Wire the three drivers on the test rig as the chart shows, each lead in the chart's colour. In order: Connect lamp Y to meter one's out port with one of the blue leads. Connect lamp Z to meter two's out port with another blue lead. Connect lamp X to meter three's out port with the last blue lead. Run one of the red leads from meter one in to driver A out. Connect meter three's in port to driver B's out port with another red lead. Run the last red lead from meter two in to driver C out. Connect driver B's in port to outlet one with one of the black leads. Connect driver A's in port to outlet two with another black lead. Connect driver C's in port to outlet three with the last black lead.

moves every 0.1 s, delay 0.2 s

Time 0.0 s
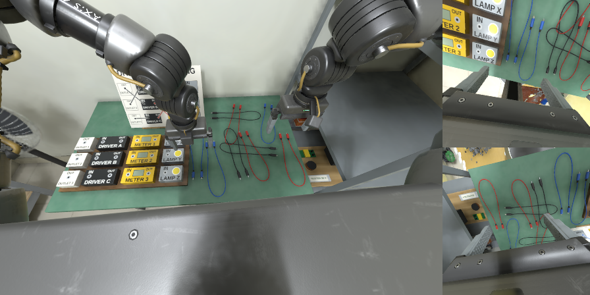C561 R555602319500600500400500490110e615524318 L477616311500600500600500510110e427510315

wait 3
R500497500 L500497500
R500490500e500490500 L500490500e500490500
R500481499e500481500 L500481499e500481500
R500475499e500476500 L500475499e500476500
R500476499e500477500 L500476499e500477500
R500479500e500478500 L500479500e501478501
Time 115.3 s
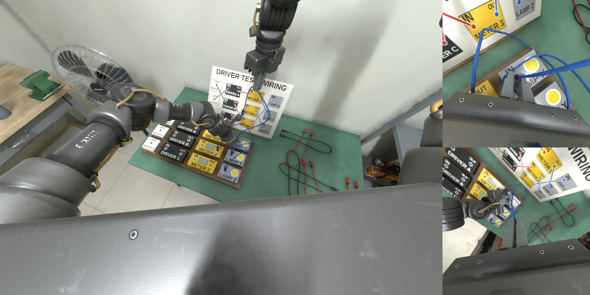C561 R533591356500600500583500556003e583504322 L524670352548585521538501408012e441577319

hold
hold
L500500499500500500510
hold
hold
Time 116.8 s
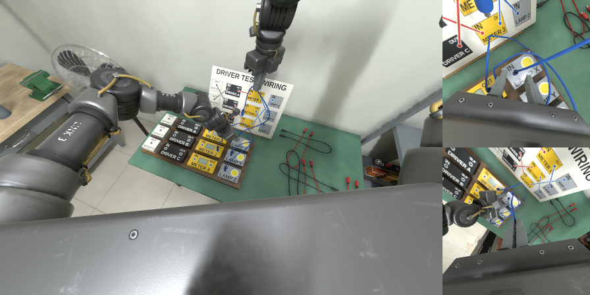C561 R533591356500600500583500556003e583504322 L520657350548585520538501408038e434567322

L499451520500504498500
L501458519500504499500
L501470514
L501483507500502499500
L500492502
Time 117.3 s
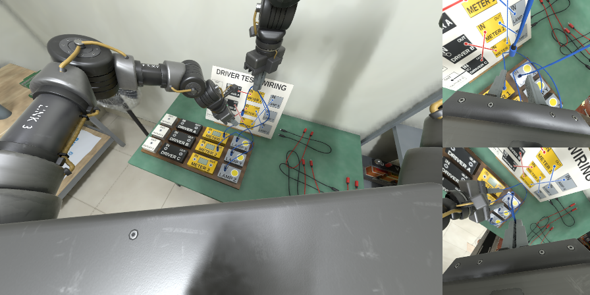C561 R533591356500600500583500556003e583504322 L517635357551584518533500406041e429550323

hold
hold
hold
hold
hold
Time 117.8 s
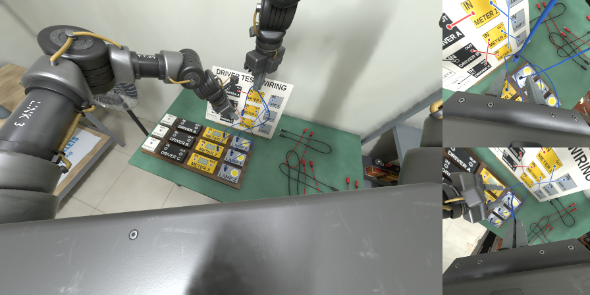C561 R533592356500600500583500556003e583504322 L517629360552584517531500405041e429548323

hold
L500500498
hold
hold
hold
L503502500500496500500
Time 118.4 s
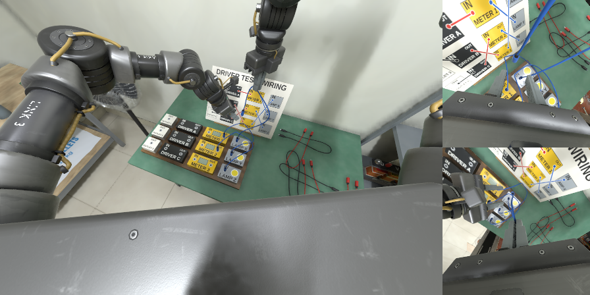C561 R533592356500600500583500556003e583504322 L517629360552584517531500405041e429548323

L505504501500493500497
L508506502500489501500
L509507504500488501500
L511506505501490500497
L512503506501494500492
L513501506
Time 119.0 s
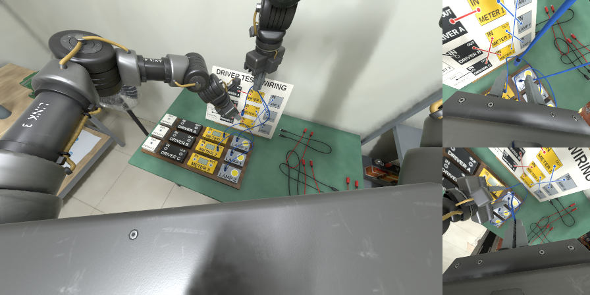C561 R533592356500600500583500556003e583504322 L520631361549584523543500410038e432550323

L513501506e519499501
L511501505
L509500504
hold
hold
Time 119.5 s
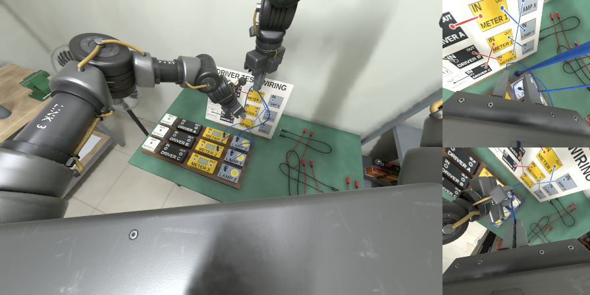C561 R533591356500600500583500556003e583504322 L526633364547584526548500412030e440551323

hold
L500499499500500500470
hold
hold
hold
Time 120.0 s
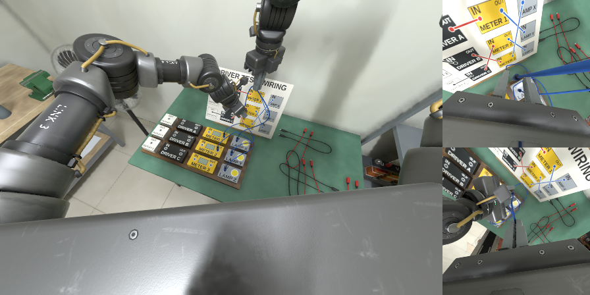C561 R533591356500600500583500556003e583504322 L527633365547584526548500412030e441551323

hold
hold
hold
hold
hold
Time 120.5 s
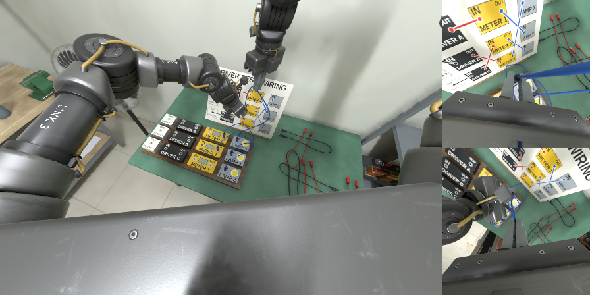C561 R533591356500600500583500556003e583504322 L527633365547584526548500412012e441551323

hold
hold
hold
R497501493500499499500 L496500493500501500500
R494502485499497499500 L490500485500503500500
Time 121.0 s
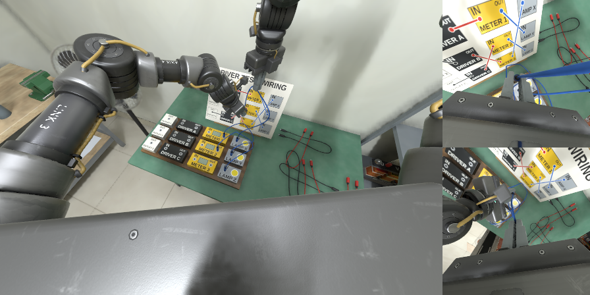C561 R533591356500600500583500556003e583504322 L527633365547584526548500412012e441551323

R488503473498493498500e491495499 L481499474499506500500
R483505463497490497500e486494499 L473499464499509500500
R479507456497488496500 L467499457499510500500
R477509453497487495500 L464501453499509500500
R477512452496487495500 L464504452499508499500e457498494
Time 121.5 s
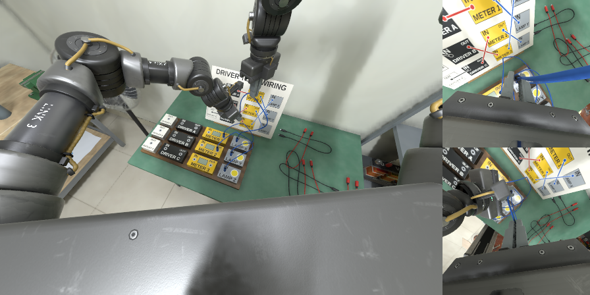C561 R530593349502600498579500561003e579502321 L522633358549584523543500410012e431550323

R478517453496487495500 L466508453499506499500e459504491
R479523454496487496500 L467514455e461510491
R481529457496487496500 L468521458e465517490
R483536461496487496500 L470529461500498500500
R485542466496487495500 L473535466500496500500
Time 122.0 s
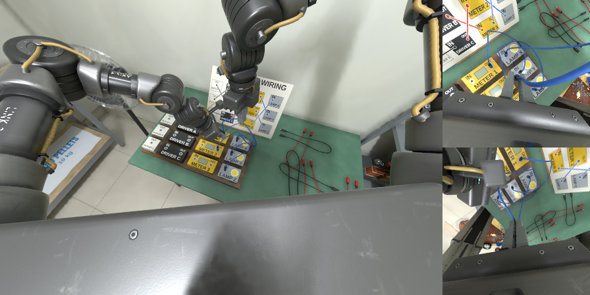C561 R518600324512599494562497579003e565503324 L503635333552584516531499405012e410551320

R490546473496488496500 L478539473501495501500
R495545481497490497500 L484538482501495501500
R501539490498492498500e477529506 L492534489500496501500e495529493
R504532495498493498500 L498529496
R505522499499495499500 L501519499
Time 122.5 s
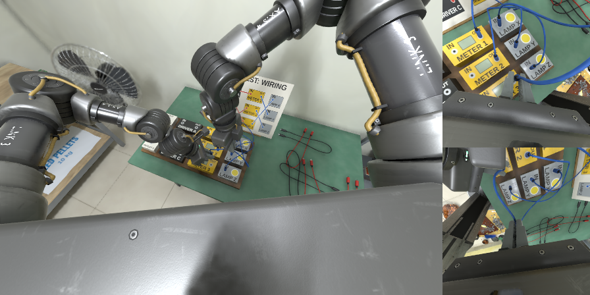C561 R512621309521597491544499590003e547518328 L491652318551584519536500407012e399567314

R504514499 L500512499
R502506500500499500500 L500505499
hold
hold
hold
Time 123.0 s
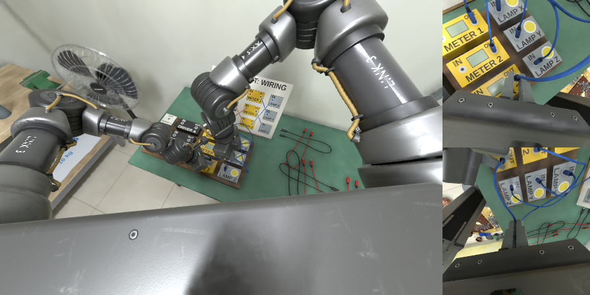C561 R512632307524597491537500593003e542526330 L490662317550584520538499408012e398574312

hold
hold
R500500499
L501499501
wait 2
L500500499
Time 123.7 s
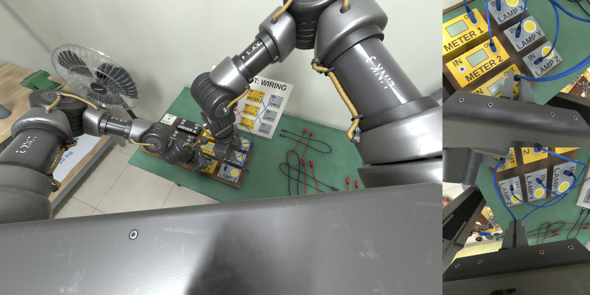C561 R512632307524597491537500593003e542526330 L490662317550584520538499408012e398574312

hold
hold
hold
R501500500500500500517
hold
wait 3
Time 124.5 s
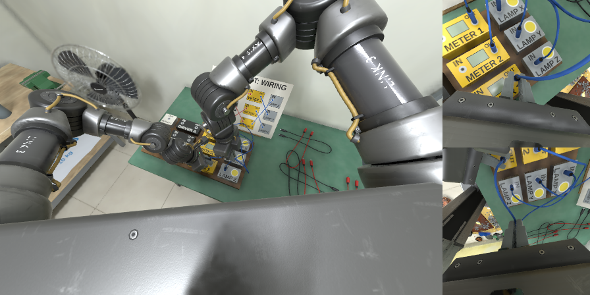C561 R513632308524597491537500593010e542526330 L490662317550584520538499408012e398574312

hold
R501500499500500500509 L501502499
R503501498 L501506499
R505500498 L501509499
R507496497 L500510499
